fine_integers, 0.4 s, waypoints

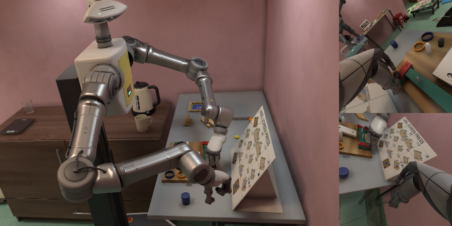R 464 -441 151, 0 0 -100, 74 67 0, 17, tips 16 27 122, 17 75 123, 7 47 80, -11 43 71. L 478 -130 66, 0 2 -100, 47 88 2, 17, tips 16 -28 122, 18 -74 123, 7 -47 79, -11 -43 71. Base. Camera 399 -1259 922, -7 89 -45, 99 3 -11
46436,-44147,15117,12692,28708,-40,1721,1590,2737,12184,1732,7462,12324,685,4692,7989,-1072,4342,7125,47843,-12979,6613,-7586,-30428,-288,1653,1596,-2781,12199,1786,-7371,12317,714,-4737,7898,-1056,-4333,7068,0,0,0

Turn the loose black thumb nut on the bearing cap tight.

46521,-44124,15141,12692,28707,-50,1716,1650,2803,12179,1691,7465,12321,685,4694,8000,-1069,4342,7081,47843,-12979,6613,1307,-31390,-200,1647,1561,-2778,12196,1788,-7375,12313,715,-4724,7905,-1055,-4337,7088,-48,-12,-5
